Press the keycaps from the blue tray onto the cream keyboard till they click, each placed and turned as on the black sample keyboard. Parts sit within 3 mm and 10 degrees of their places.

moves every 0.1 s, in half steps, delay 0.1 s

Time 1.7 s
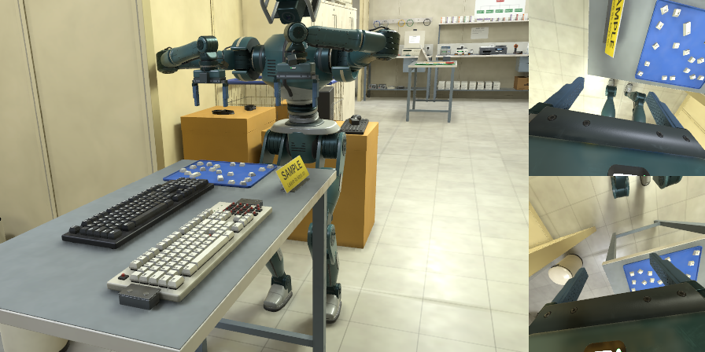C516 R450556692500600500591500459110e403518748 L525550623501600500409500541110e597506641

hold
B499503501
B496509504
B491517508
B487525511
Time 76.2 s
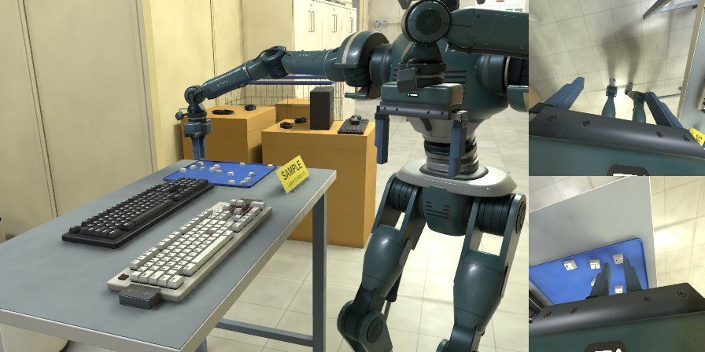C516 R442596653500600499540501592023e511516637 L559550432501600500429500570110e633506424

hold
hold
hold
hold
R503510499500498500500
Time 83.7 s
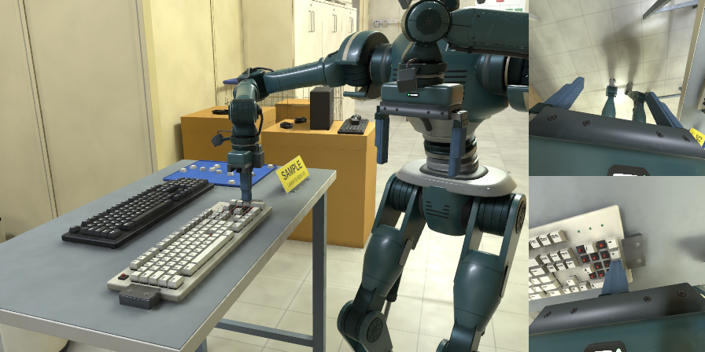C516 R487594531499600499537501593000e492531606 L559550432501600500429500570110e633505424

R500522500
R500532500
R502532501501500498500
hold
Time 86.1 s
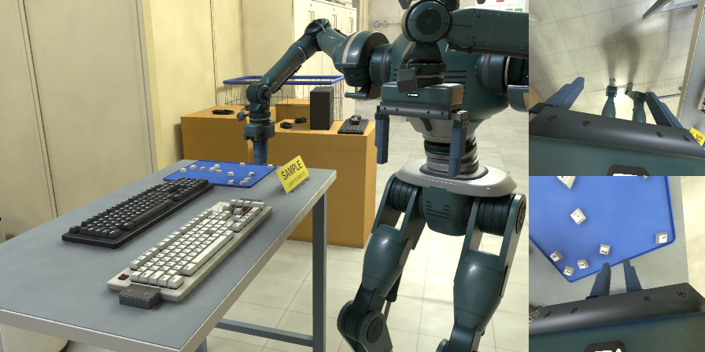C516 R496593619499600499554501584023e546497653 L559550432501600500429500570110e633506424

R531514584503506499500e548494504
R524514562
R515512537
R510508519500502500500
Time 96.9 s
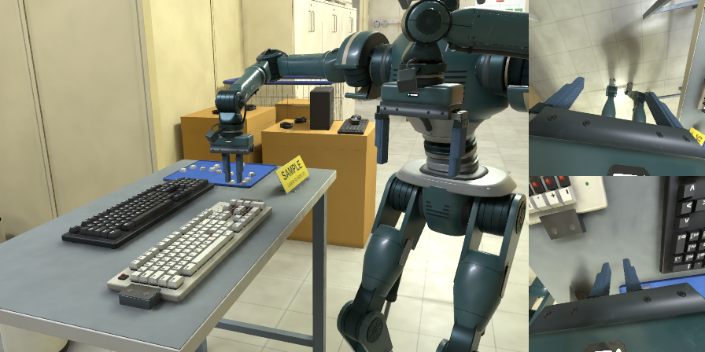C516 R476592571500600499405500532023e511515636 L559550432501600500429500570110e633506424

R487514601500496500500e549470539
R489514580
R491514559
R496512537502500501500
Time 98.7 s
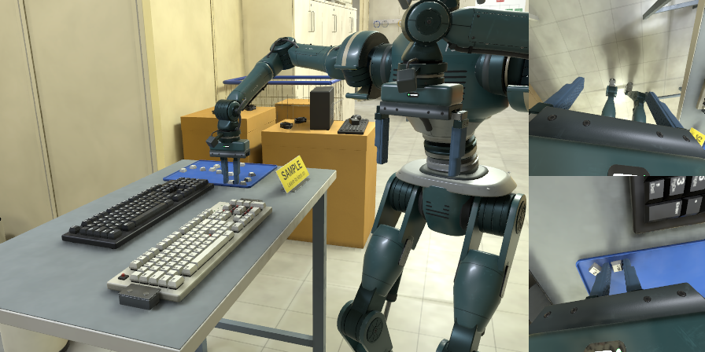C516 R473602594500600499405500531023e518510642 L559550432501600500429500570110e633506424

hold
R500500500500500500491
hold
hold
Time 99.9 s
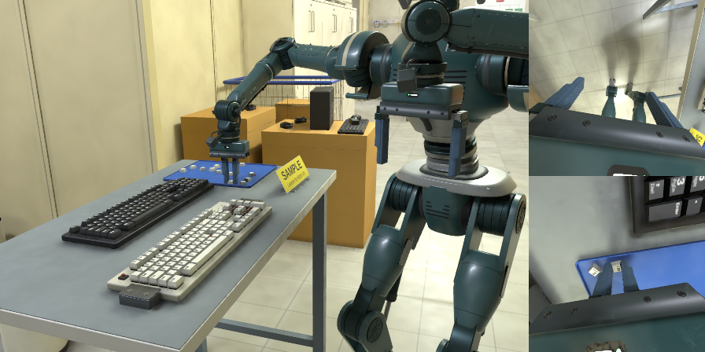C516 R473602594500600499405500531018e518510642 L559550432501600500429500570110e633506424

R502460479500486500500
R502468458500470500500
R505474429500454500500
R507476408500444500500
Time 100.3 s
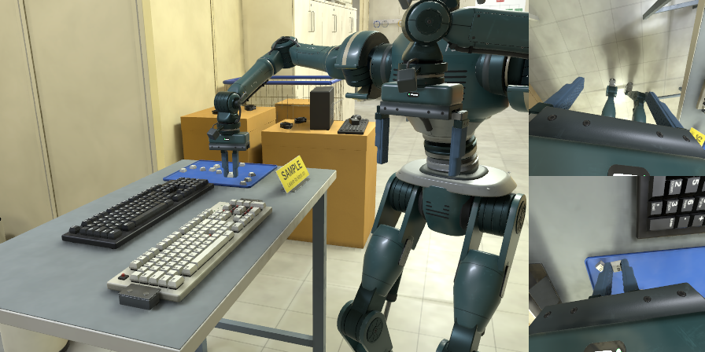C516 R473595590500600499402500520018e518510642 L559550432501600500429500570110e633506424

R510480392500434500500
R509484383500430500500
R510488381500430500500
R508492380500428500500
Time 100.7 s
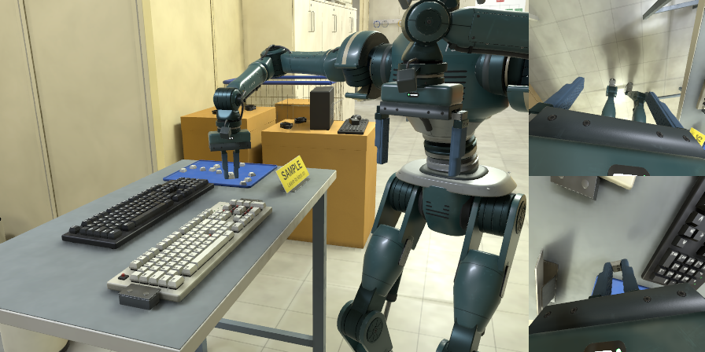C516 R475590569500600500403500475018e508517634 L559550432501600500429500570110e633506424

R510498381500428500500
R509502383500430500500e447538407
R509506389498434499500
R509508400498440499500
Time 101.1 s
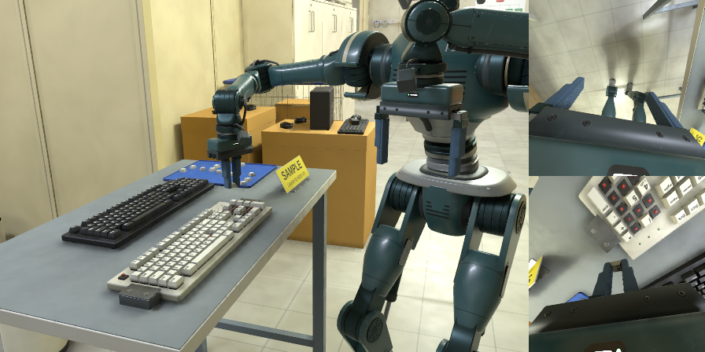C516 R477590544500600500428500430018e496527616 L559550432501600500429500570110e633506424

R508514421500452500500
R505516441499464502500
R503514467499478502500
R503510482500488500500
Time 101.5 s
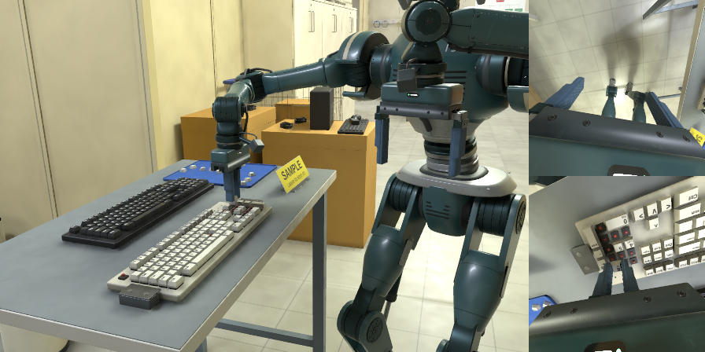C516 R479592526500600500458500409018e491532600 L559550431501600500429500570110e633506424

R500506494500494500500
hold
hold
hold
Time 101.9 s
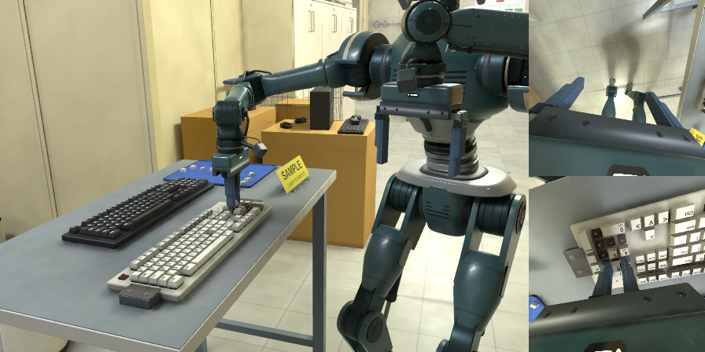C516 R479593524500600500464500407018e490533598 L559550432501600500429500570110e633506424

hold
R499508502
R501518503
R501516503
hold
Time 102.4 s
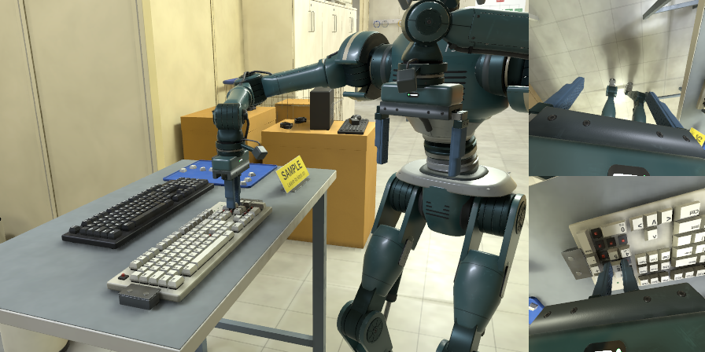C516 R479596524500600500464500407018e490533598 L559550432501600500429500570110e633506424

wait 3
R500500500500500500510
R500500500500500500504
hold
hold
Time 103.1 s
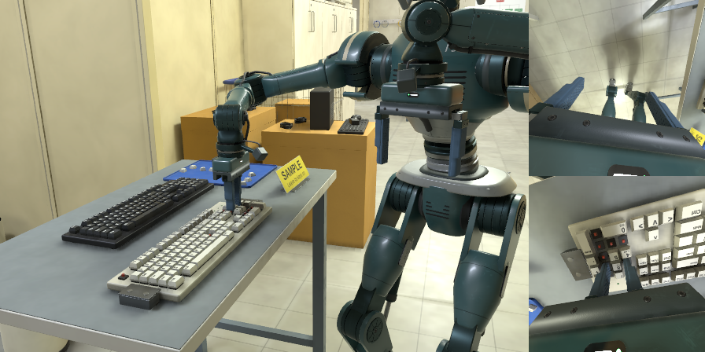C516 R479596524500600500464500407022e490534598 L559550432501600500429500570110e633506424

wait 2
R501490498
R501482498500500500479
R501486498
R500494500
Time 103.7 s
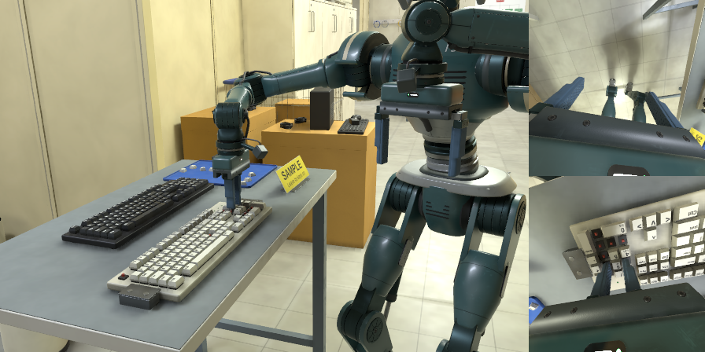C516 R479594524500600500464500407014e490533598 L559550432501600500429500570110e633506424

hold
R500500500
R500510500
R500518500
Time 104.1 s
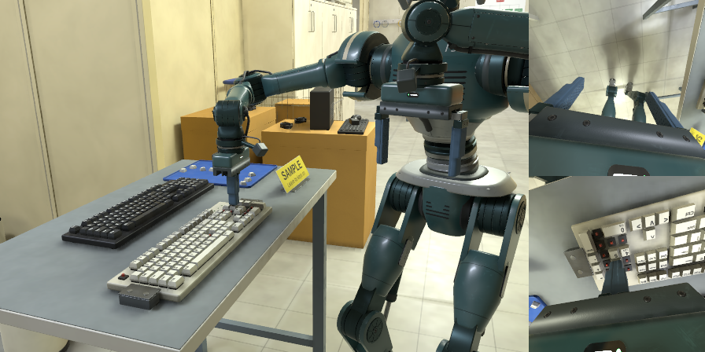C516 R479593524500600500464500407000e490533598 L559550432501600500429500570110e633506424

R500524500
R500530500
R500530500
hold
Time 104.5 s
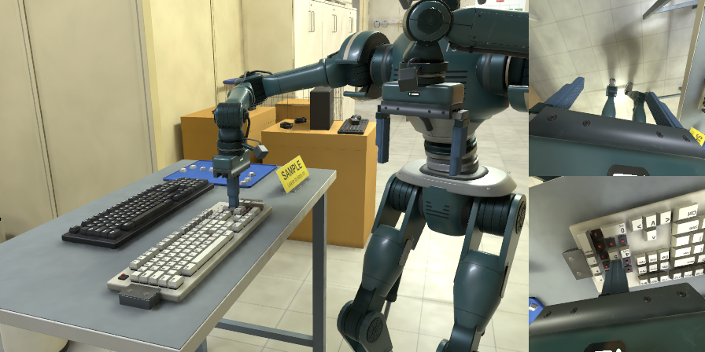C516 R479595524499600499463499407000e490533598 L560550432500600500429500570110e633506424

R499530502
hold
hold
R500504500
R498482504501500498523
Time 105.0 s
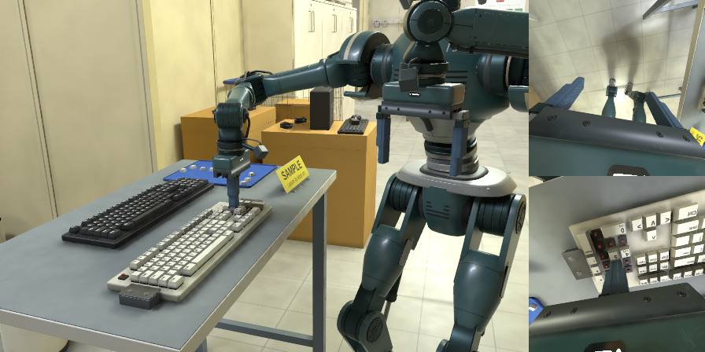C516 R479595524499600499464499407000e490533598 L560550432500600500429500570110e633506424

R494472526500502500500
R488474556500504500500
R481486588500508500500
R475492609498510499500
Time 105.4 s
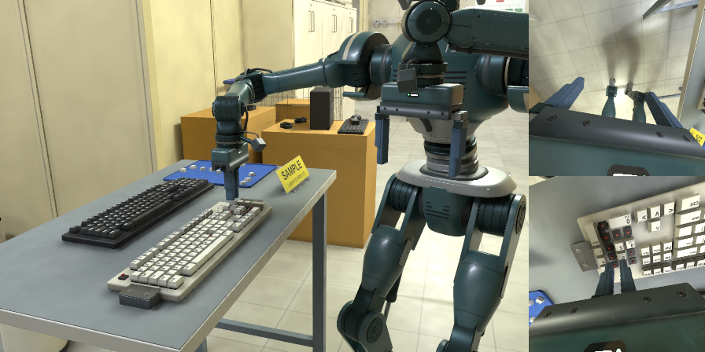C516 R477590532500600500462500408021e493530608 L559550431501600500428500570110e633506424

R473496623500510500500
R473498629500510500500
R471500633500510500500
R470502637501510498500
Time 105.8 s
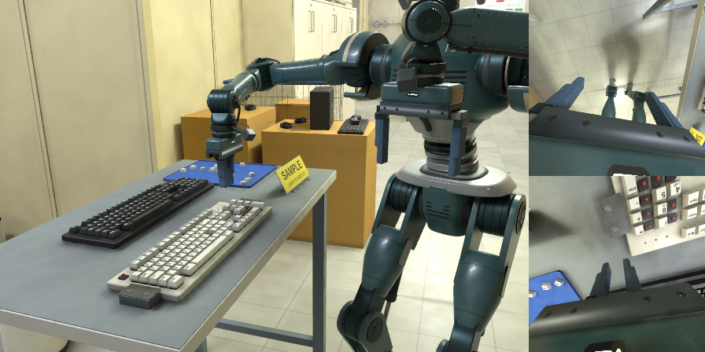C516 R472590558500600499455499411023e503521628 L559550431501600500429500570110e633506424

R471504635501510498500
R471506635502510501500
R469508634502510501500
R471510633500510500500e545472533
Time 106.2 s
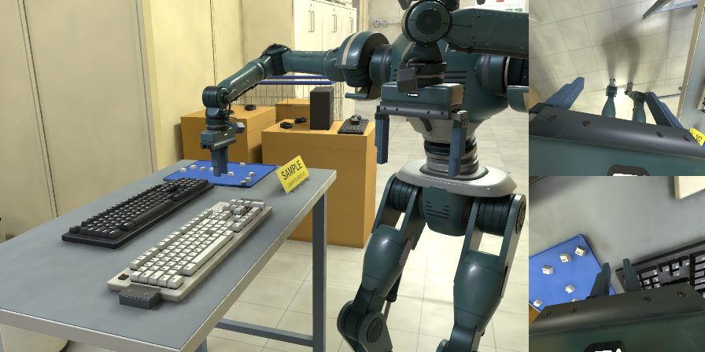C516 R465590586500600499449499414023e515512640 L559550432501600500429500570110e633506424

R471512635500510500500e539478527
R470512630500510500500e532490522
R473514625502510501500e521490513
R476514611502508501500e510496506
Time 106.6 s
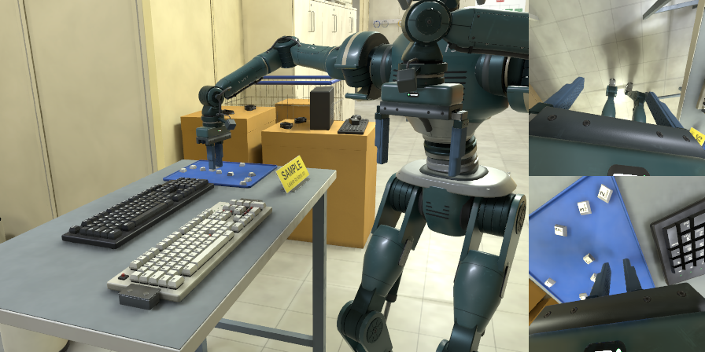C516 R459593614500600499442499418023e521509644 L559550432501600500429500570110e633506424

R482516592502506501500
R485514567500506500500
R490510539
R494508521
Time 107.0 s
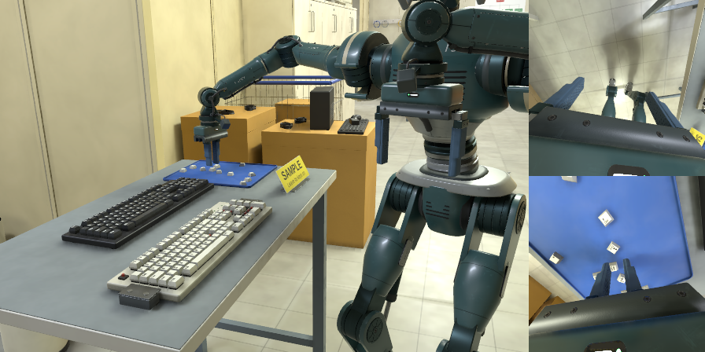C516 R455596630500600499439499421023e522509644 L559550432501600500429500570110e633506424

hold
R499502502
hold
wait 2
R502508501500502500500
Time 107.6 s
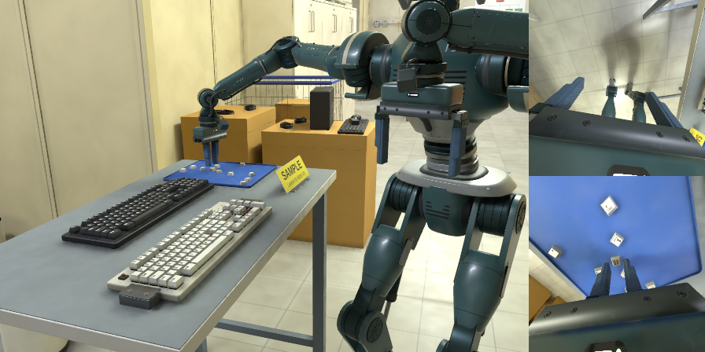C516 R455597633500600499439499421023e521509644 L559550432501600500429500570110e633506424

R502518501
R502522501
R500520500
R501514498
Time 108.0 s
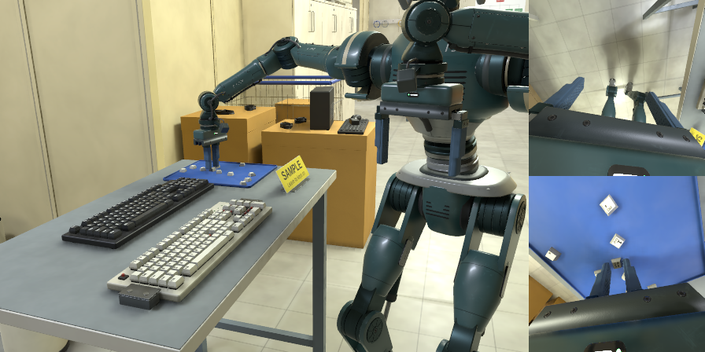C516 R455600633500600499438499422023e520510644 L559550432501600500429500570110e633506424

R501510498
hold
hold
R499500502500500500491
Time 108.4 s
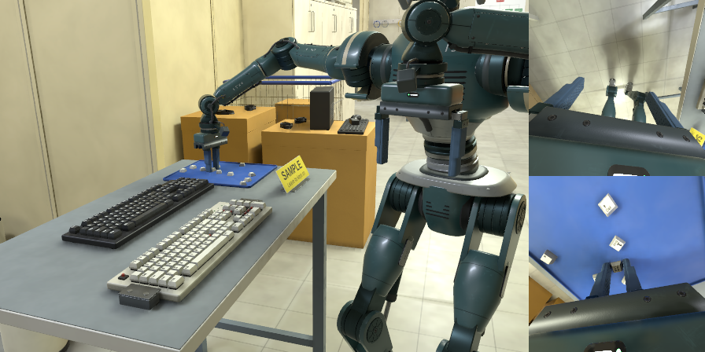C516 R455602633500600499438499422023e520510643 L559550432501600500429500570110e633506424

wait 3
R500502500500500500496
hold
hold
R500484500
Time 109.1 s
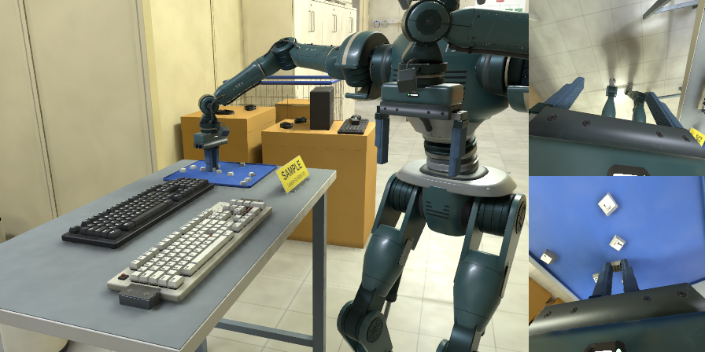C516 R455602633500600499438499422018e520510643 L559550431501600500429500570110e633506424

R502468496500502500500
R504462476500510500500
R509466447500518500500
R511472416500528500500
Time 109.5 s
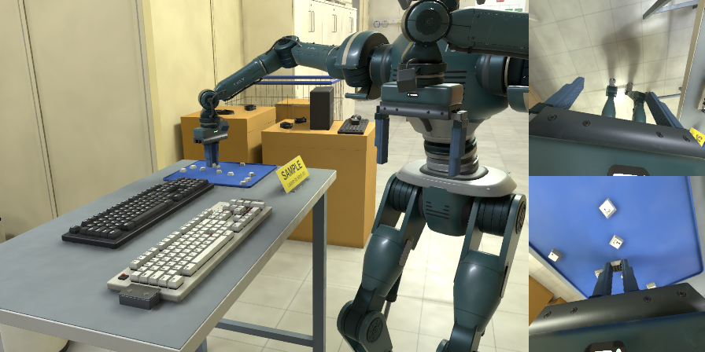C516 R455596629500600499434499425018e522508644 L559550432501600500429500570110e633506424

R515474389500536500500
R518478371500542500500
R521480364500544500500e474522485
R523486360498546499500
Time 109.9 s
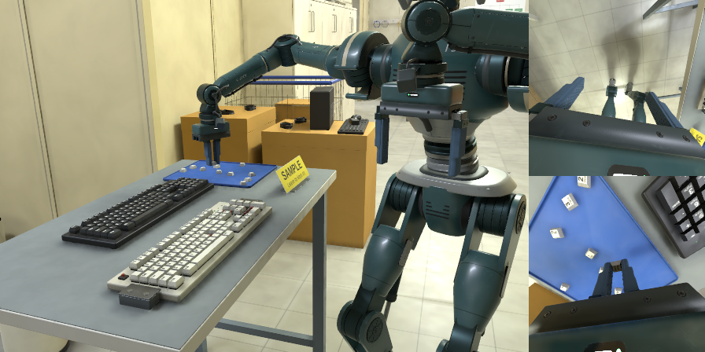C516 R459590606499600500417500444018e518509642 L559550431501600500429500570110e633506424

R521488359498546499500
R521492359498546499500
R521494359500546500500
R523498360500546500500
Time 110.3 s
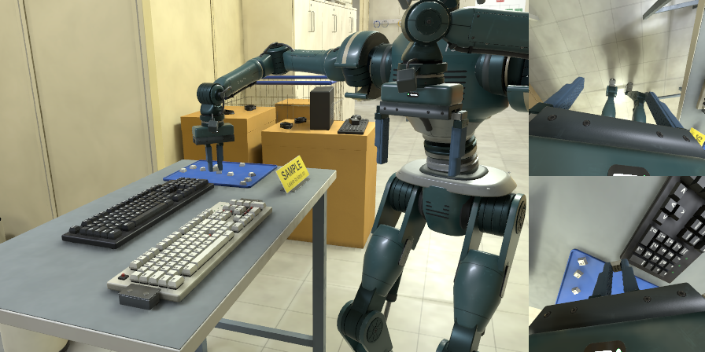C516 R464588577500600499403500474018e507517633 L559550432501600500429500570110e633506424

R523502360498546499500
R523504360498546499500
R521506364500544500500
R520512372500542500500e456538398
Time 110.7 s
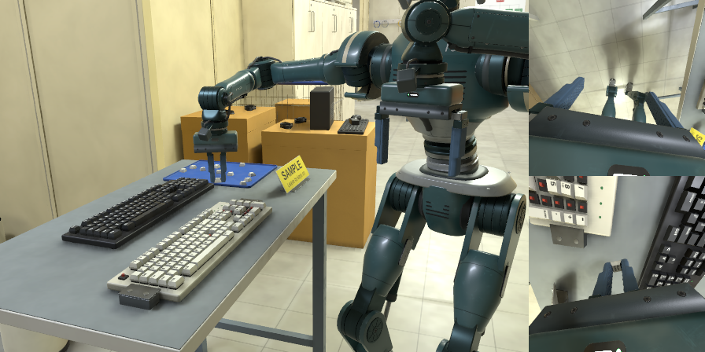C516 R469588548500600499400500507018e495528614 L559550432501600500429500570110e633506424

R517514384500538500500
R514516408499532502500
R510518433499524502500
R508516460500514500500
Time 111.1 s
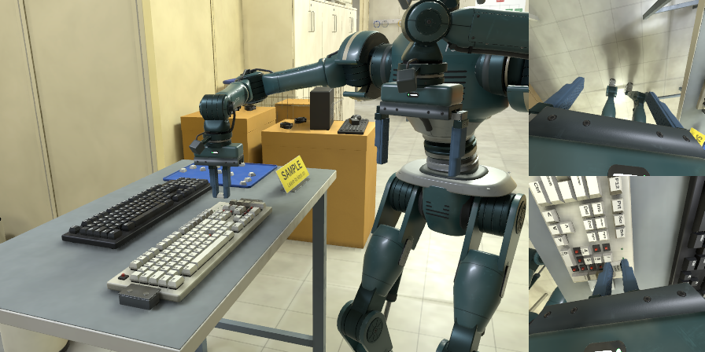C516 R472591527500600500404500530018e491533600 L559550431501600500429500570110e633506424

R504512480500508500500
R501506492
hold
hold
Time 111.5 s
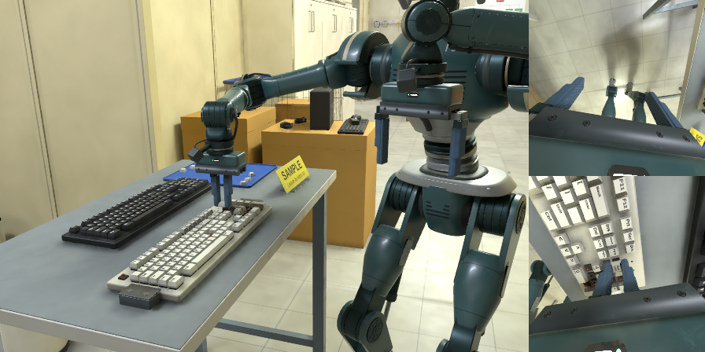C516 R473593521500600500407500537018e490535594 L559550432501600500429500570110e633506424

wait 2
R502510501
R502518501
R502516501
hold
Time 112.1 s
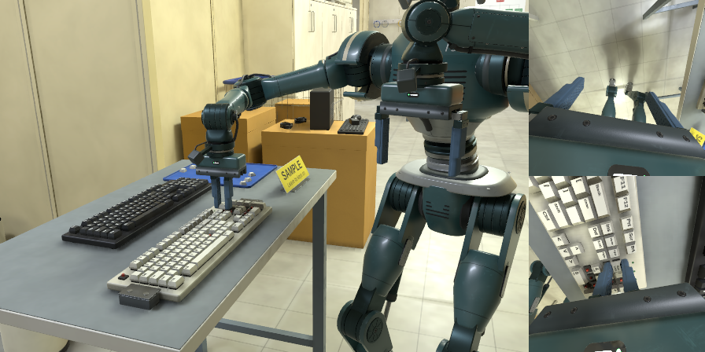C516 R473596521500600500407500537018e490536594 L559550432501600500429500570110e633506424

hold
hold
hold
R499500502500500500510
R499500502500500500504
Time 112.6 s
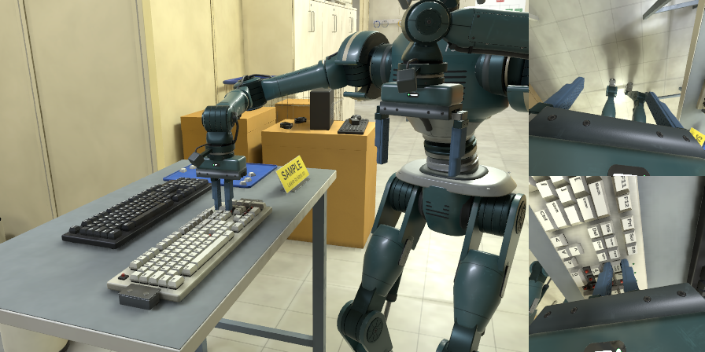C516 R473596521500600500407500537018e490536594 L559550432501600500429500570110e633506424

R500500500
hold
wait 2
R500490500
R501482498500500500479
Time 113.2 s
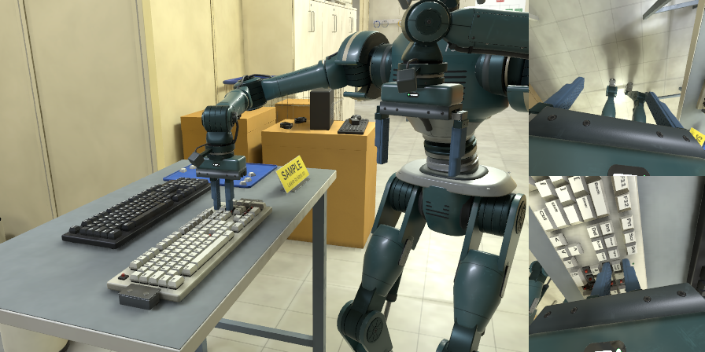C516 R473596522500600500407500537022e490536594 L559550432501600500429500570110e633506424

hold
R500494500
hold
R500500500
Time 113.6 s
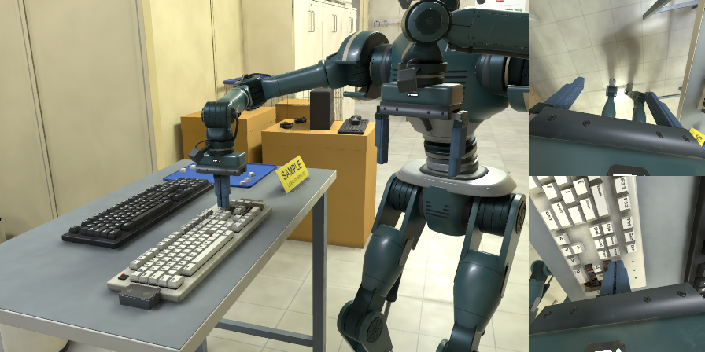C516 R473593521500600500407500537000e490535594 L559550432501600500429500570110e633506424

R500510500
R500518500
R500524500
R500530500
